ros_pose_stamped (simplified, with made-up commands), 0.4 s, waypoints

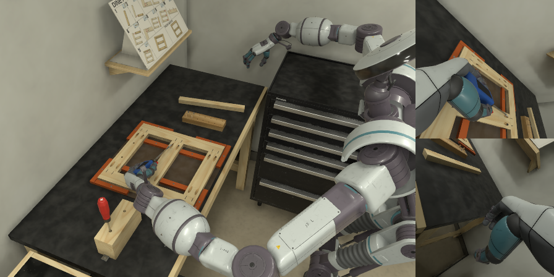R 710 -736 82, 22 -13 -97, 76 64 9, 65, tips 21 15 153, 30 100 155, 6 100 155. L 865 239 94, 5 -97 -25, -90 -15 40, 35, tips 19 -30 153, 29 -86 155, 7 -86 153. Base. Camera 283 1099 1154, 27 -70 -66, -92 -38 3
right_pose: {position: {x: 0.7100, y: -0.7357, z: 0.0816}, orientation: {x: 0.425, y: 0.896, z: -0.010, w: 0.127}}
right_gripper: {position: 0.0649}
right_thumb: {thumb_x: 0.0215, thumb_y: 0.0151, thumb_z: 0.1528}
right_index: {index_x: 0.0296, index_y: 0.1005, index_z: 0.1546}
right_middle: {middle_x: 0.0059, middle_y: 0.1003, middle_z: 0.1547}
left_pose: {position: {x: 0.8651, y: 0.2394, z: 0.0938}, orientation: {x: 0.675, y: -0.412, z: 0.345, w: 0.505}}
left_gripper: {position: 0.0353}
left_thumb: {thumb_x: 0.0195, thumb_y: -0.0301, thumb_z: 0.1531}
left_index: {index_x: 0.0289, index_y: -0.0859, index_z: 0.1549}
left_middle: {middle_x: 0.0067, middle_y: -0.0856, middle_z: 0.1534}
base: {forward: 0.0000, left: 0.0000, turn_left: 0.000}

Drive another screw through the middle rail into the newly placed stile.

right_pose: {position: {x: 0.7091, y: -0.7358, z: 0.0814}, orientation: {x: 0.425, y: 0.896, z: -0.009, w: 0.127}}
right_thumb: {thumb_x: 0.0214, thumb_y: 0.0152, thumb_z: 0.1528}
right_middle: {middle_x: 0.0059, middle_y: 0.1010, middle_z: 0.1546}
left_pose: {position: {x: 0.8647, y: 0.2369, z: 0.0912}, orientation: {x: 0.677, y: -0.412, z: 0.344, w: 0.504}}
left_gripper: {position: 0.0202}
left_thumb: {thumb_x: 0.0227, thumb_y: -0.0677, thumb_z: 0.1404}
left_index: {index_x: 0.0294, index_y: -0.0632, index_z: 0.1478}
left_middle: {middle_x: 0.0066, middle_y: -0.0690, middle_z: 0.1474}
base: {forward: -0.0001, left: 0.0000, turn_left: 0.000}
